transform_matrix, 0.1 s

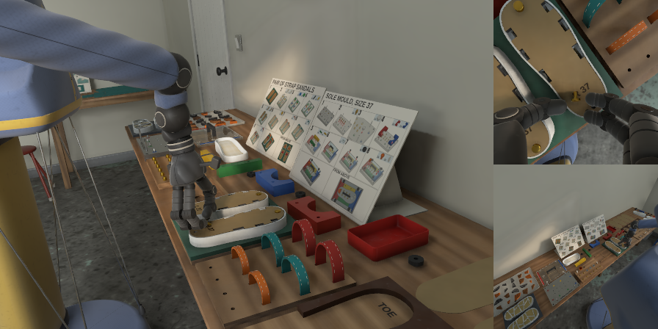R 588 -481 34, 14 -7 -99, -41 -91 1, 27, tips 0 -26 159, 15 24 160, -15 24 160. Base. Camera 672 -1404 474, 3 95 -32, 99 -7 -9
matrix: 0.900 -0.413 0.137 0.588 -0.407 -0.911 -0.069 -0.481 0.153 0.007 -0.988 0.034; gripper: 0.027; thumb: 0.000 -0.026 0.159; index: 0.015 0.024 0.160; middle: -0.015 0.024 0.160
base: 0.000 0.000 0.000

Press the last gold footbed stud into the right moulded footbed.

matrix: 0.900 -0.414 0.138 0.588 -0.408 -0.910 -0.069 -0.482 0.154 0.006 -0.988 0.033; middle: -0.015 0.024 0.161
